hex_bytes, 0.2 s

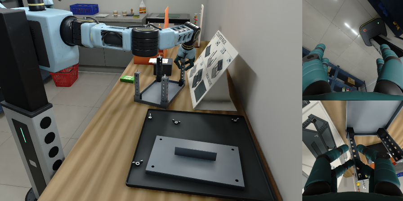R 171 409 1111, 0 88 48, -94 -17 30, 15, tips 19 -16 131, 19 16 131, -19 9 129, -19 -4 127. L -584 230 1363, 0 100 0, 53 0 -85, 112, tips 19 66 131, 19 -66 131, -19 -66 131, -19 66 131. Base. Camera 1404, 0 49 87, 100 0 0

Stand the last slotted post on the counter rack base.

82D7D1896800800800DC6800800800800800800800800800800800800800800800800800800000800800800800800800800800800800800800800800800
